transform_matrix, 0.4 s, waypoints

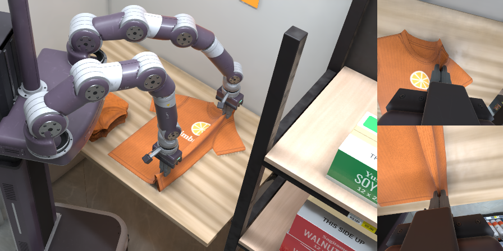R 382 5 66, 0 0 -100, 88 -48 0, 6. L 566 340 66, 3 6 -100, 88 -48 0, 6. Base. Camera 509 -1125 1519, -4 68 -73, 98 16 9
right matrix: 0.478 0.879 0.001 0.382 0.879 -0.478 -0.002 0.005 -0.001 0.002 -1.000 0.066; gripper: 0.006
left matrix: 0.479 0.877 0.033 0.566 0.875 -0.480 0.058 0.340 0.067 0.001 -0.998 0.066; gripper: 0.006
base: 0.000 0.000 0.000

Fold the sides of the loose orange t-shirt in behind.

right matrix: 0.478 0.878 -0.005 0.357 0.878 -0.478 -0.005 0.019 -0.007 -0.001 -1.000 0.105; gripper: 0.007
left matrix: 0.478 0.878 0.028 0.540 0.876 -0.479 0.058 0.354 0.065 -0.003 -0.998 0.106; gripper: 0.007
